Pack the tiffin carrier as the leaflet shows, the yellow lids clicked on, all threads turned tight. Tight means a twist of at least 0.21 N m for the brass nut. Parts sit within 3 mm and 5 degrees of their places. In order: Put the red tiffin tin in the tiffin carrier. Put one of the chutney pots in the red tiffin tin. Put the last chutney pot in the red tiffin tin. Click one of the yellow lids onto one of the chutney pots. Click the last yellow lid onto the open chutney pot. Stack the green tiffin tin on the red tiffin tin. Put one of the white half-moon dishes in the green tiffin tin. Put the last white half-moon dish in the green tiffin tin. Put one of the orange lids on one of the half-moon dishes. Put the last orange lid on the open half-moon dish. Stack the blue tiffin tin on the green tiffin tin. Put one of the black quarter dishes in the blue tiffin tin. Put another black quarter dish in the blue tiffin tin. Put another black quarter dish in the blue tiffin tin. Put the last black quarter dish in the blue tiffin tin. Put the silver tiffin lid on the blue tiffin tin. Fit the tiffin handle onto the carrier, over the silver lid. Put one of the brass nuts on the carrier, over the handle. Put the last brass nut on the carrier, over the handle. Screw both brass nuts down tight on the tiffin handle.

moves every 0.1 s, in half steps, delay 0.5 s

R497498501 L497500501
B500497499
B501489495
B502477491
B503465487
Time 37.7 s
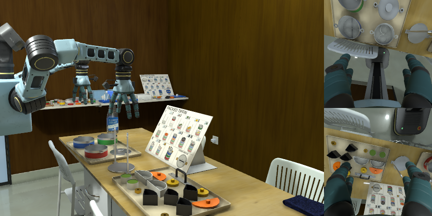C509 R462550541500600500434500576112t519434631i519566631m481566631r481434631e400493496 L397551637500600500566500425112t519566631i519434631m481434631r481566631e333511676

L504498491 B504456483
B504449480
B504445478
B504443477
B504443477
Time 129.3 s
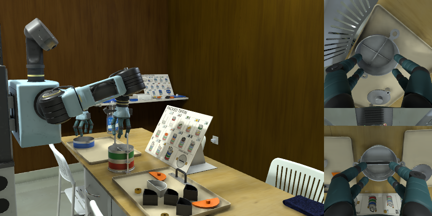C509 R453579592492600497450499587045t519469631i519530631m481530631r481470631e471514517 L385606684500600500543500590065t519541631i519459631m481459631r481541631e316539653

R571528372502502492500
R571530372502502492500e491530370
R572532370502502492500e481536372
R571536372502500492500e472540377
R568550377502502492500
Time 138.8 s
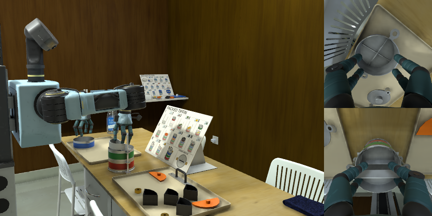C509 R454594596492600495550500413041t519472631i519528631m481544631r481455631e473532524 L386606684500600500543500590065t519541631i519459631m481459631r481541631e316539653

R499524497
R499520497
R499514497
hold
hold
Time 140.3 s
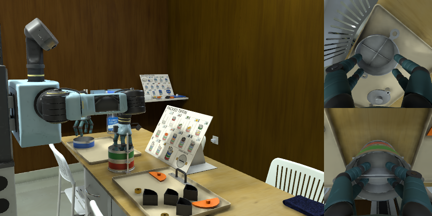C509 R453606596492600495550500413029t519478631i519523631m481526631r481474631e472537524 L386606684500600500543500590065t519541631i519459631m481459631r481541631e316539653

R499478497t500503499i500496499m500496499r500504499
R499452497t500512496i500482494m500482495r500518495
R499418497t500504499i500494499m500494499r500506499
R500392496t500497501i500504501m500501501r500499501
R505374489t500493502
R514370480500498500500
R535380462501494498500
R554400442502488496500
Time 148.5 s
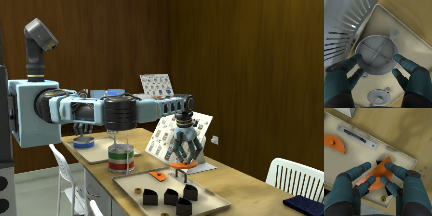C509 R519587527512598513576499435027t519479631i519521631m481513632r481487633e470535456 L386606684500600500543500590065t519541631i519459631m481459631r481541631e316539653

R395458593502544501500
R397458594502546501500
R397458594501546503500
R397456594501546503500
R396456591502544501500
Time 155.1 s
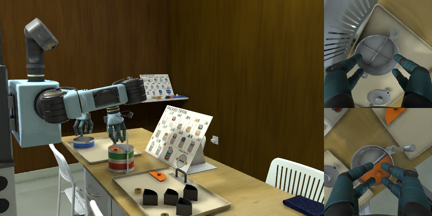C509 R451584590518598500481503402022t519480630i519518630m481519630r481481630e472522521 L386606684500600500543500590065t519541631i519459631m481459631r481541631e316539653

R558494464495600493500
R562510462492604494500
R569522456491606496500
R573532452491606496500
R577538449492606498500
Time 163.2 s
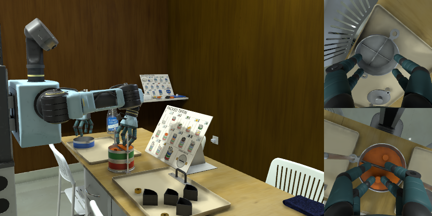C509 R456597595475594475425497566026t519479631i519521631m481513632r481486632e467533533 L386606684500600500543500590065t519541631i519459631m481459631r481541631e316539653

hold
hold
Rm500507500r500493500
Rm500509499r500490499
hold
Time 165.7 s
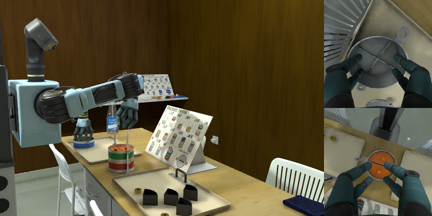C509 R458572591476595478426497567024t519480631i519520631m481520631r481480631e470519524 L385617684500600500543500590065t519541631i519459631m481459631r481541631e318540654

R563552375511514487500
R563552375509512487500
R562550377510512485500
R562550377510514485500
R562550377508514484500
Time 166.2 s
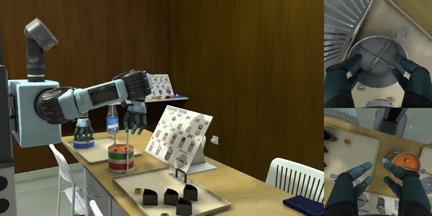C509 R472578567485598488433498574024t519480631i519520631m481521631r481480631e478520493 L385617683500600500543500590065t519541631i519459631m481459631r481541631e318540654

R562552377508514484500
R563550377508514484500
R562550377508514484500
R563550377508514484500
R561550378506512483500
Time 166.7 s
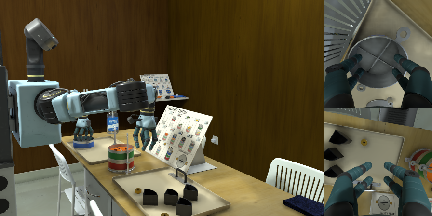C509 R487590539495600498441498581024t519480631i519520631m481521631r481480631e474528465 L385616683500600500543500590065t519541631i519459631m481459631r481541631e318540654

R558550384506512483500
R544552412504510487500
R529550443
R514536471
R505518489499502497500
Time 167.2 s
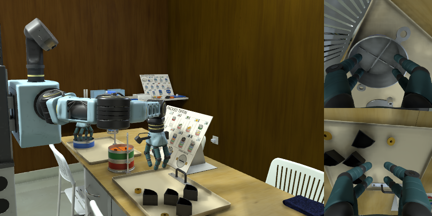C509 R499599517505600505448498586024t519480631i519520631m481521631r481480631e461536445 L385616683500600500543500590065t519541631i519459631m481459631r481541631e318540654

hold
hold
hold
hold
hold
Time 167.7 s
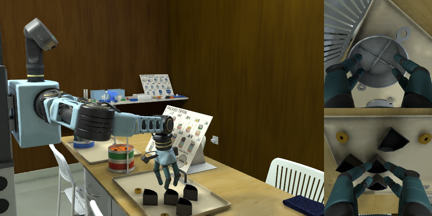C509 R506609503511599507453499588024t519480631i519520631m481521631r481480631e454539439 L386616683500600500543500590065t519541631i519459631m481459631r481541631e318540654

hold
R497500501
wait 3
Lt500506500i500494500m500494500r500506500
Lt500509500i500491500m500491500r500509500
hold
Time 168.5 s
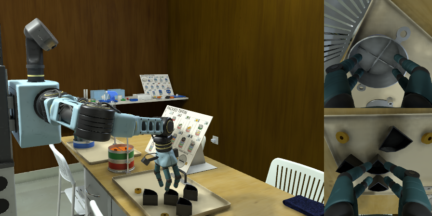C509 R506609503512599507453500588024t519480631i519520631m481521631r481480631e454539439 L386616683500600500543500590065t519541631i519459631m481459631r481541631e318540654

hold
hold
Lt500503500i500495499m500495499r500505499
hold
Lt500504500i500494499m500494499r500506499
Li500493499m500493499
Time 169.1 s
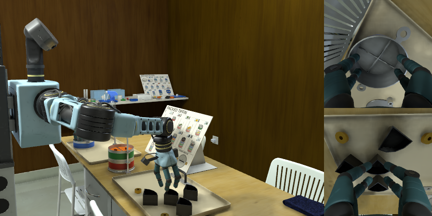C509 R506609503512599507453500588024t519480631i519520631m481521631r481480631e455539439 L386616683500600500543500590078t518547632i519454632m481453632r481546632e318540654

Lt500505500i500492499r500507499
Lm500492499r500508499
Lt500505499i500491499m500491499
Lt500506499i500490499r500509499
Lm500490499
Li500489498r500510498
Lt501507499m500489498r500511498
L498500499i500488498r500512498
Lt501508498i500487497m500488498
Lr500513497
Lt501509498i500486497m500487497r500514497
L498496499
L502478496t500510498i500485497m500486497r500515497
L508454488i500484497m500485497
L524430465i500483496r500516497
L541416440t500511498m500484497
L559414418i500482496r500517497
L570418405500502500500t500512498m500483496r500518496
L574422401i500481496m500482496
L575424399i500480495r500519496
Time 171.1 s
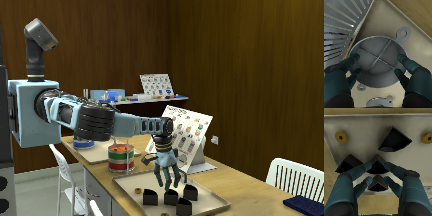C509 R506609503512599507453500588024t519480631i519520631m481521631r481480631e455539439 L387611682500600500543500590077t519548631i519454631m481453631r481546631e317539654

L574424396t501513498i500479495m500481496
L574424396m500480496r500520496e583462521
L575424394i500478494m500480495r500520495e591456519
L576424397498502499500t501514497i500477494m500479495r500521495
L574424396m500478495
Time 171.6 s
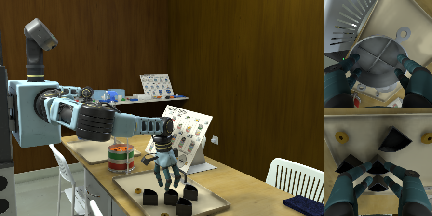C509 R506609503512599507453500588024t519480631i519520631m481521631r481480631e455539439 L399596666500600501543499590078t518548631i519454631m481454631r481547631e324537657

L574424396i500476494r500522495
L574424396498502499500t501515497i500475494m500477494r500522494
L574424396r500523494
L575424394i500474494m500476494
L575424394t501516496i500474493m500476493r500524494
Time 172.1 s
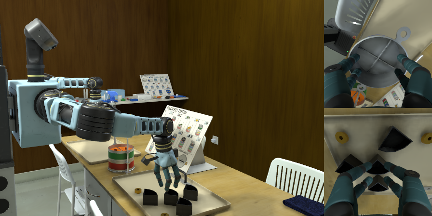C509 R506609503512599507453500588024t519480631i519520631m481521631r481480631e454539439 L416579643500600501544499590078t519548631i519454631m481454631r481547632e342528661

L575426394i500473492m500475493r500525493e610444450
L575430394498502499500m500474493
L576446393t501517496i500472492r500526493
L576470393
L565516410t501518496i500471491m500473492r500527492
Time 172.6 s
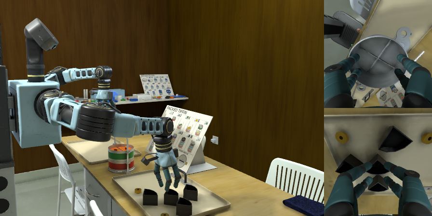C509 R506609503512599507453500588024t519480631i519520631m481521631r481480631e454539439 L431565624500600500544500590078t519548631i519454632m481453632r481547632e365518657

L550560431i500470491m500472492
L530596459r500528492
L514610480t500519495i500469490m500471491
L504602493r500529491
L497582496i500468490m500470491
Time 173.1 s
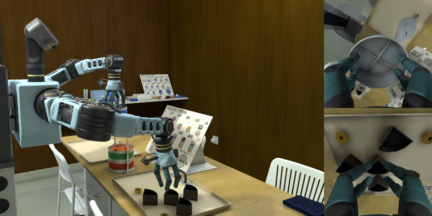C509 R506609503512599507453500588024t519480631i519520631m481521631r481480631e454539439 L448554600499600500545500589078t519548631i519454631m481453631r481547632e387510644

R498498499 L496550498t501520495r500530491
L496524498i500467489m500469490r500531490
Lt501521495i500466489
Lm500468490r500532490
Li500465488m500468489r500532489
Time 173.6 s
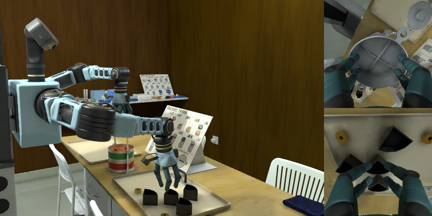C509 R506609503512599507453500588024t519480631i519520631m481521631r481480631e454539439 L453574595500600500545500589078t518548631i519454631m481453631r481547631e393518643

Lt501522494m500467489r500533489
L496498503i500464487
L497498505m500466488
L496500507t501523494i500463487r500534488
L496502504m500465488r500535488
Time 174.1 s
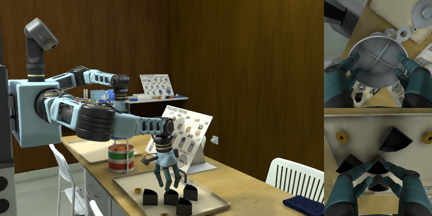C509 R507609503512599507453500588024t519480631i519520631m481521631r481480631e454539439 L453577595500600500545500589078t519548631i519454631m481453631r481547631e393519643

L496504503i500462486
L497506501t501524493m500464487r500536487
L497508501i500461485m500463487
L497510501r500537487
L497510501t501525493i500460484m500462486r500537486
L497510501r500538486
Lt501526493i500459484
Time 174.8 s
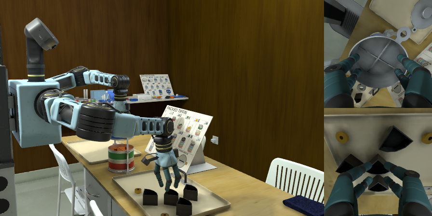C509 R506609503512599507453500588024t519480631i519520631m481521631r481480631e454539439 L452578595500600500545500589078t519548631i519454631m481453631r481547631e393520643

L498504499i500458483m500461485r500539485
Lt501526492
Lt501527492m500460484
Li500457482r500540484
Li500456482m500459484
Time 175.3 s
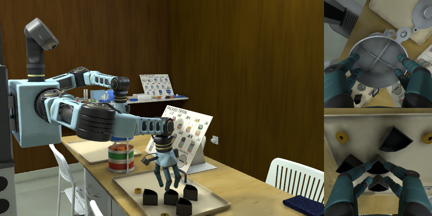C509 R507609503512599507453500588024t519480631i519520631m481521631r481480631e454539439 L452581595500600500545500589078t519548631i519453631m481453631r481547631e393521644

L496500500i500456481r500541483
L496512500t501528491m500458483
L496526500r500542483
L496538500t501529491m500457482
L496542500r500543482
L497534501m500456482
L497526501m500456481r500544481
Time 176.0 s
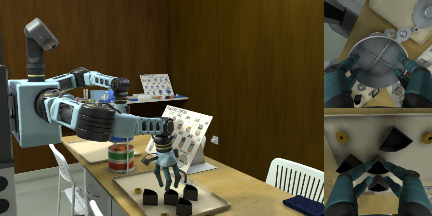C509 R506609503512599507453500588024t519480631i519520631m481521631r481480631e454539439 L452582595500600500545500589078t519548631i519454631m481453631r481547631e393521644

Lt501530490
hold
Lt501531490
hold
hold
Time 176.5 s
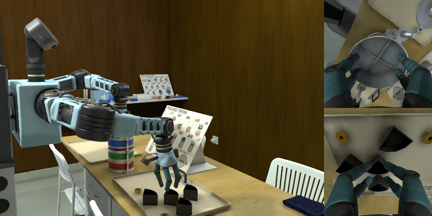C509 R507609503512599507453500588024t519480631i519520631m481521631r481480631e454539439 L452589595500600500545500589078t519548631i519454631m481453631r481547631e394524644

Rt500503499i500496499m500496499r500504499 Lt500497499i500499499m500499499r500501499
Rt500509497i500486495m500486495r500514495 Lt500491500i500508500m500508500r500492500
Rt500503499i500495498m500495498r500505498 Lt500489500i500510500m500511500r500489500
Rt500509497i500486495m500486495r500514495 Lt500487500i500512500m500512500r500488500
Rt500500501i500499501m500499501r500500501 Lt500488500i500512500m500512500r500488500
Rt500507498i500489496m500489496r500511496 Lt500496500i500505500m500506500r500495500
Rt500499501i500502502m500502502r500498502 Lt500488498i500519496m500519496r500481496
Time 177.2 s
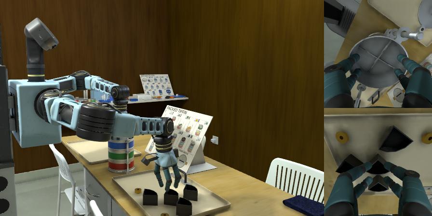C509 R507609503512599507453500588017t519483630i519516630m481516630r481484630e454539439 L452590595500600500545500589075t519545631i519454631m481454631r481546631e394525644

Rt500496502i500508503m500507503r500493503 Lt500498500i500503500m500503500r500497500
Ri500510504 Lt500489498i500515497m500514497r500485497
Rm500506502 Lt500502501i500496501m500496501r500504501
R497500501r500497501 L497488501i500496501m500496501r500504501
R497504501 L496470503e497480496
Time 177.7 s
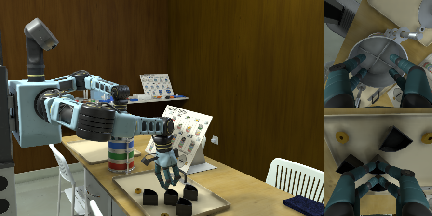C509 R506609503512599507453500588000t519490629i519505627m481507627r481493627e454539439 L452590595500600500545500589047t519531631i519468631m481468631r481532631e394525644

R497506501 L495442511
R497508501 L494414526
R496512500 L489406553
R496524500 L487420585
R496532500 L483450610500498500500
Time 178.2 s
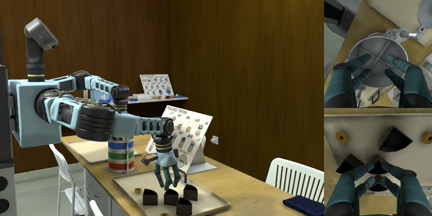C509 R506609503512599507453500588014t519485631i519515631m481515631r481486631e454539439 L452589595500600500545500589037t519527631i519474631m481474631r481526631e394524644

R497538501 L482480625
R497532501 L481504631
L480518633502498501500
L479528632
L479534632502498501500
